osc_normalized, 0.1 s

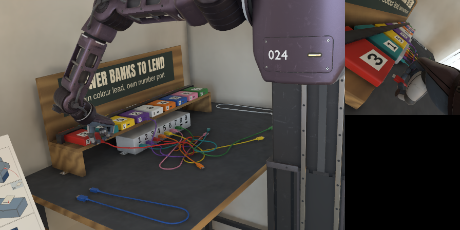R 43 -613 938, -7 -8 -99, -100 6 7, 3, tips 15 28 90, 15 48 92, 6 38 53, -9 36 47, -18 35 43. Base. Camera 752 205 1322, -76 -58 -29, -58 81 -9

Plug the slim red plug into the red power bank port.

[-0.001, -0.003, 0.000, 0.000, 0.000, 0.000, 0.99, 0.000, 0.000, 0.000, 0.000, 0.000, 0.000, 0.000, 0.000, 0.000, 0.000, 0.000, 0.000, 0.000, 0.000, 0.000, 0.000, 0.000, 0.000]
